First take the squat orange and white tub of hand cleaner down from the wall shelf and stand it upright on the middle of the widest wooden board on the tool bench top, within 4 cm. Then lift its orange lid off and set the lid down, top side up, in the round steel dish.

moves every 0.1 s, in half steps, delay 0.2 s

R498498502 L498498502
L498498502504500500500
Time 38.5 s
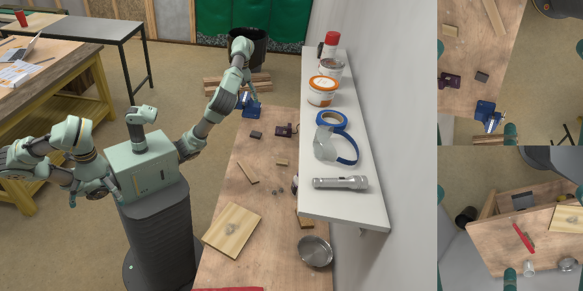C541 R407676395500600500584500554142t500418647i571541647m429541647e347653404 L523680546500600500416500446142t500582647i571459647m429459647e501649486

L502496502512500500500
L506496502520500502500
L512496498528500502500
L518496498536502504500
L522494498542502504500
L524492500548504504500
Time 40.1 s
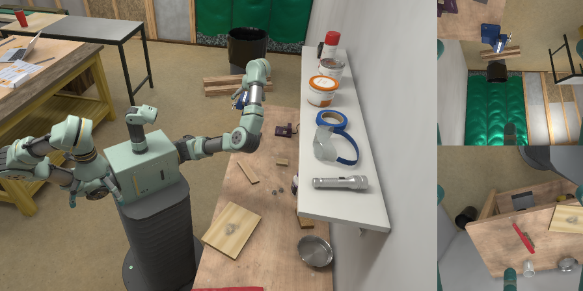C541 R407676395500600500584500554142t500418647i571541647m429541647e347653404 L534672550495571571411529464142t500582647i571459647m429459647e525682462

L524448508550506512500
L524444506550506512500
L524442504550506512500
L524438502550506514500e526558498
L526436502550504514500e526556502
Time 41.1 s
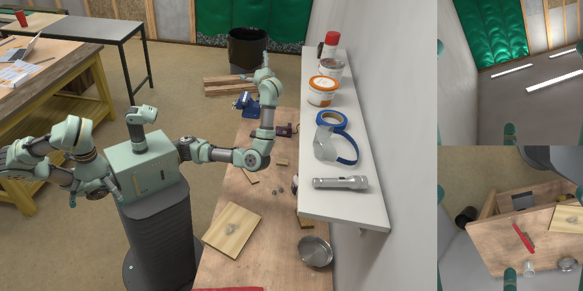C541 R407676395500600500584500554142t500418647i571541647m429541647e347653404 L545648552494509599404526491142t500582647i571459647m429459647e537704463

L530428496548500518500
L532426498548498518500
L534426498548498518500
L536426502548498518500
L536426504550498520500
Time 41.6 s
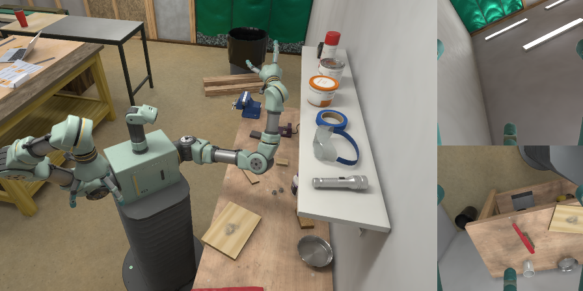C541 R407676395500600500584500554142t500418647i571541647m429541647e347653404 L551633551494476597401516498142t500582647i571459647m429459647e542711470

L536428508550496520500
L534430512548494520500e522516552
L536434512548494520500e522514556
L534438510546492520500
L534442506548492520500
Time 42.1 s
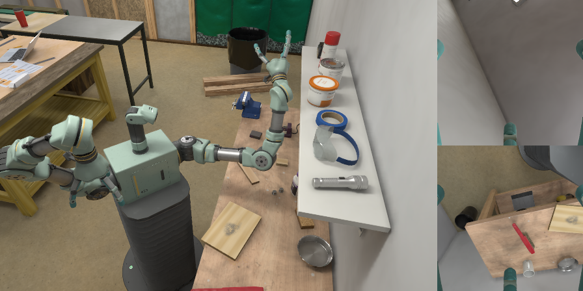C541 R407676395500600500584500554142t500418647i571541647m429541647e347653405 L559618551497445584400502499142t500582647i571459647m429459647e547715480

L532448504548490520500
L532456500548488520500
L528460498546488520500
L528466494546486520500
L526468490546488520500
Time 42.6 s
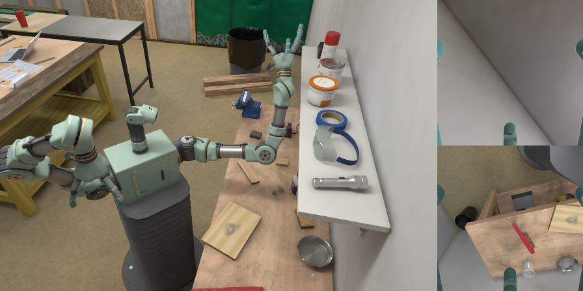C541 R407676395500600500584500554142t500418647i571541647m429541647e347653404 L567608552502422562401490491142t500582647i571459647m429459647e551718493

L526474488548486518500
L524478486548488518500
L524482484548486518500
L522486482546486518500
L522490478546486518500
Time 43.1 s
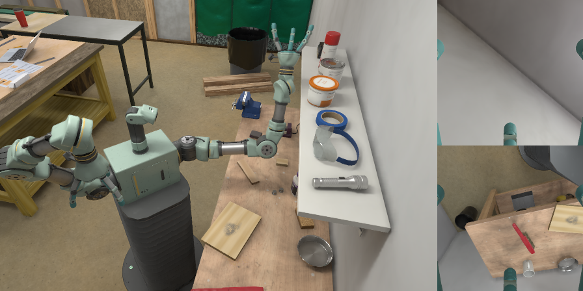C541 R407676395500600500584500554142t500418647i571541647m429541647e347653404 L573602549509407535404482477142t500582647i571459647m429459647e553722508

L520494476546486518500
L518496476546486518500
L518500476546486520500
L516504474548486520500
L516508474548486520500
